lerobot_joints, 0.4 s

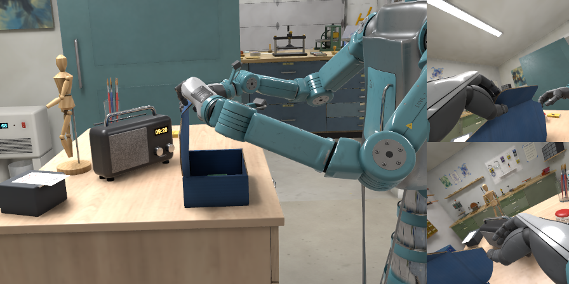R joints 34 43 -28 100 45 -30 83, 618 -205 188, 42 84 -34, 90 -44 0, 22, tips 15 29 124, 21 66 125, 4 65 126. L joints 44 26 -24 84 113 -40 -39, 598 86 249, 21 -87 -44, -59 25 -77, 12, tips 16 -34 125, 22 -63 126, 4 -60 125. Torso joints 331. Base. Camera 550 1174 439, 0 -97 -25, -100 1 -4
{"right_j1.pos": 34.1, "right_j2.pos": 43.1, "right_j3.pos": -27.7, "right_j4.pos": 100.1, "right_j5.pos": 45.2, "right_j6.pos": -30.1, "right_j7.pos": 83.4, "right_grip.pos": 23, "right_thumb_x.pos": 15.5, "right_thumb_y.pos": 28.6, "right_thumb_z.pos": 124.1, "right_index_x.pos": 21.1, "right_index_y.pos": 65.5, "right_index_z.pos": 125.3, "right_middle_x.pos": 4.0, "right_middle_y.pos": 65.2, "right_middle_z.pos": 125.6, "left_j1.pos": 43.5, "left_j2.pos": 26.0, "left_j3.pos": -23.8, "left_j4.pos": 83.8, "left_j5.pos": 112.6, "left_j6.pos": -40.1, "left_j7.pos": -38.8, "left_grip.pos": 13, "left_thumb_x.pos": 16.2, "left_thumb_y.pos": -34.0, "left_thumb_z.pos": 124.6, "left_index_x.pos": 21.8, "left_index_y.pos": -62.8, "left_index_z.pos": 125.5, "left_middle_x.pos": 4.1, "left_middle_y.pos": -59.9, "left_middle_z.pos": 124.9, "t1.pos": 330.9, "forward.pos": 0.0, "left.pos": 0.0, "turn_left.pos": 0.0}

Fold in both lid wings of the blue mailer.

{"right_j1.pos": 34.1, "right_j2.pos": 43.1, "right_j3.pos": -27.7, "right_j4.pos": 100.1, "right_j5.pos": 45.2, "right_j6.pos": -30.0, "right_j7.pos": 83.3, "right_grip.pos": 23, "right_thumb_x.pos": 15.4, "right_thumb_y.pos": 27.5, "right_thumb_z.pos": 123.9, "right_index_x.pos": 21.0, "right_index_y.pos": 65.7, "right_index_z.pos": 125.4, "right_middle_x.pos": 4.0, "right_middle_y.pos": 65.1, "right_middle_z.pos": 125.7, "left_j1.pos": 51.4, "left_j2.pos": 38.3, "left_j3.pos": -33.6, "left_j4.pos": 85.4, "left_j5.pos": 110.8, "left_j6.pos": -41.7, "left_j7.pos": -6.8, "left_grip.pos": 32, "left_thumb_x.pos": 15.6, "left_thumb_y.pos": -24.1, "left_thumb_z.pos": 124.6, "left_index_x.pos": 20.8, "left_index_y.pos": -69.6, "left_index_z.pos": 125.3, "left_middle_x.pos": 4.1, "left_middle_y.pos": -69.4, "left_middle_z.pos": 125.0, "t1.pos": 331.4, "forward.pos": 0.0, "left.pos": -0.1, "turn_left.pos": 0.0}
